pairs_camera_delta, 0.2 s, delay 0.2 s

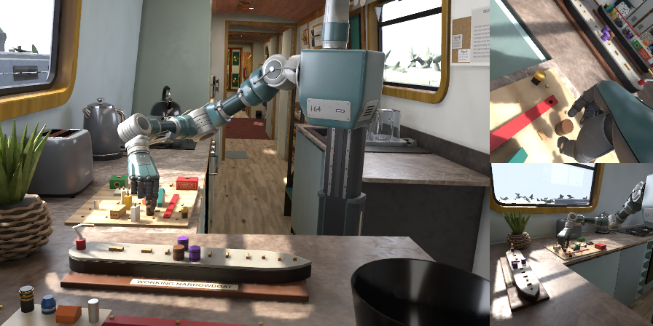R -258 112 1211, -2 98 19, 43 18 -88, 19, tips 14 23 124, 16 71 125, 6 44 74, -9 41 66, -21 39 59. Base. Camera 419, 4 -98 -21

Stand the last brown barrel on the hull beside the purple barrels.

position x=+0 y=+9 z=+1 grip=-1 thumb thumb_x=+0 thumb_y=+1 thumb_z=+0 index index_x=-1 index_y=-1 index_z=+0 middle middle_x=+0 middle_y=+0 middle_z=+0 ring ring_x=+0 ring_y=-1 ring_z=-1 little little_x=+0 little_y=+0 little_z=+0 | base forward=+0 left=+0 turn_left=+0.0
